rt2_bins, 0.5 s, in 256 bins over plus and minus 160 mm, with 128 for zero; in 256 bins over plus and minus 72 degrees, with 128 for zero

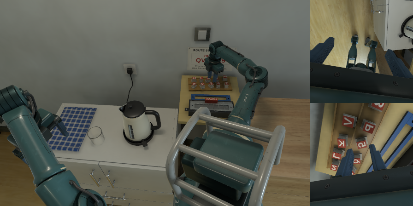R 255 -724 78, -1 0 -100, -85 53 0, 34. L 506 126 400, 0 0 -100, 0 -100 0, 110. Base. Camera 36 242 934, 37 -56 -74, -88 -48 -8

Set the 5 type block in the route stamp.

0 128 128 97 128 128 128 176 128 128 128 128 128 128 0 128 128 128
